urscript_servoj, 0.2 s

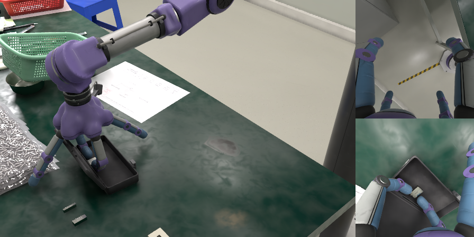R joints 51 17 31 46 -102 -54, 714 -448 12, 0 7 -100, 32 95 7, 25, tips 0 -23 163, 146 0 157, -1 22 163, -146 0 158. L joints 49 0 55 48 -131 138, 736 258 132, 0 0 -100, 0 -100 0, 195, tips 0 110 179, 110 0 179, 0 -110 179, -110 0 179. Camera 1210 192 724, -64 -49 -60, -61 80 0
servoj([0.8852, 0.2910, 0.5468, 0.8081, -1.7807, -0.9490]) # right
rq_move(222) # right
set_thumb([0.000, -0.023, 0.163]) # right
set_index([0.146, 0.000, 0.157]) # right
set_middle([-0.001, 0.022, 0.163]) # right
set_ring([-0.146, 0.000, 0.158]) # right
servoj([0.8504, 0.0000, 0.9634, 0.8293, -2.2834, 2.4002]) # left
rq_move(0) # left
set_thumb([0.000, 0.110, 0.179]) # left
set_index([0.110, 0.000, 0.179]) # left
set_middle([0.000, -0.110, 0.179]) # left
set_ring([-0.110, 0.000, 0.179]) # left

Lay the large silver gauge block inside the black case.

servoj([0.8689, 0.2962, 0.6063, 0.8431, -1.8391, -0.9122]) # right
rq_move(220) # right
set_thumb([0.000, -0.024, 0.163]) # right
set_index([0.145, 0.000, 0.158]) # right
set_ring([-0.145, 0.000, 0.158]) # right
